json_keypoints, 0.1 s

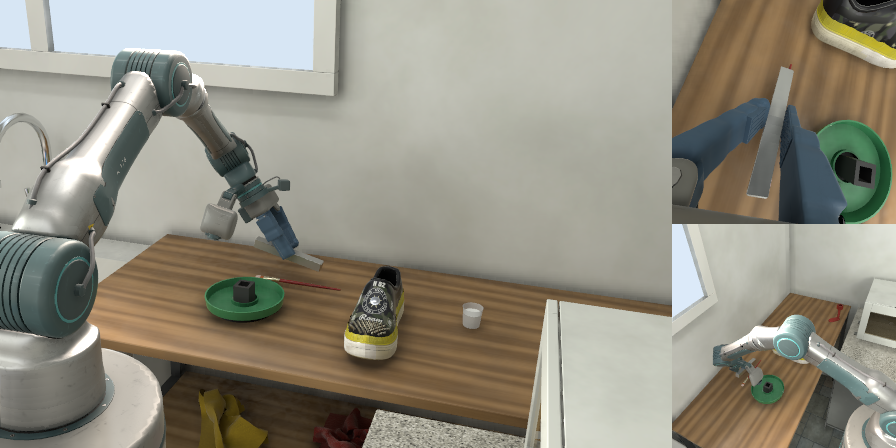R 714 21 78, 10 -55 -83, -98 -19 1, 19. Base. Camera -511 -688 692, 84 41 -36, 45 -90 3
{"arm": {"points": [702.4, 87.0, 177.8, 733.4, 25.0, 77.9, 694.7, 17.6, 78.2]}, "base": [0.0, 0.0, 0.000]}

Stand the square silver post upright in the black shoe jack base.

{"arm": {"points": [681.3, 58.5, 210.5, 697.0, 24.0, 96.2, 677.3, 20.4, 96.4]}}
